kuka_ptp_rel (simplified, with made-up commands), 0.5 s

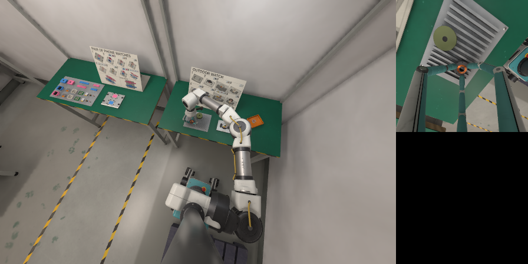R joints 99 -12 -110 54 -76 75 58, 549 236 783, 0 0 -100, -99 -11 0, 31, tips 0 -21 199, 19 11 200, -19 11 200. Torso joints 266. Camera 128 19 1764, 34 13 -93, 35 -94 0

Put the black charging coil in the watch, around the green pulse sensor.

PTP_REL {A1 0.09, A2 0.12, A3 0.04, A4 0.29, A5 -0.02, A6 0.00, A7 0.17}
GRIP(16.1)
